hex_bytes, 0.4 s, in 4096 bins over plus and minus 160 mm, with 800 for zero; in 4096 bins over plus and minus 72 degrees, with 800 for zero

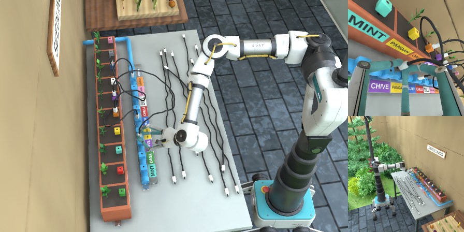R -145 1397 1010, -79 43 42, 25 -40 88, 10, tips 0 -14 198, -6 7 193, -10 4 198. Base. Camera 2294, 0 78 62, 100 0 0

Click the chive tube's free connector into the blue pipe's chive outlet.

75B7A884F800800800C2C800800800800800800800800800800800800
